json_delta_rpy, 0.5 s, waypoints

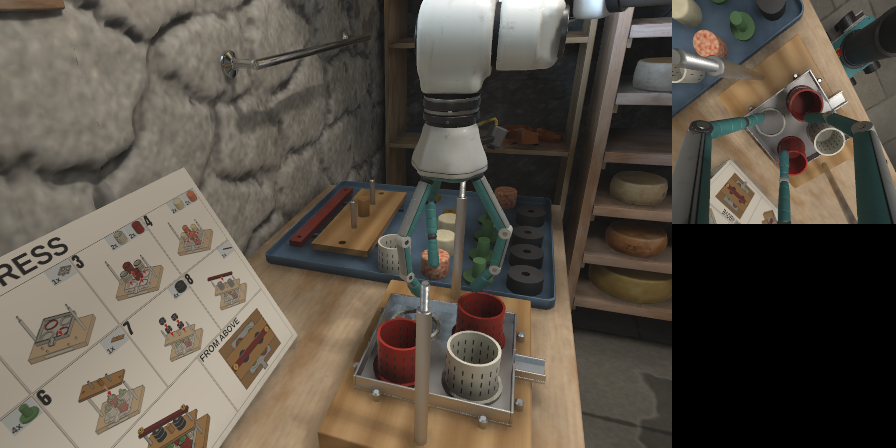R 473 -56 130, 0 1 -100, -38 93 1, 69, tips 0 -41 199, 36 21 199, -35 21 199. Base. Camera 432 450 453, 31 -85 -43, -95 -31 -6

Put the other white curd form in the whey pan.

{"arm": {"position": {"x": 87.5, "y": -85.2, "z": 5.5}, "rotation": {"roll": -0.2, "pitch": -0.2, "yaw": 23.3}, "grip": 0.40, "thumb": {"thumb_x": 0.0, "thumb_y": -0.3, "thumb_z": 0.0}, "index": {"index_x": -0.1, "index_y": -0.1, "index_z": 0.0}, "middle": {"middle_x": -0.4, "middle_y": 0.1, "middle_z": 0.0}}}
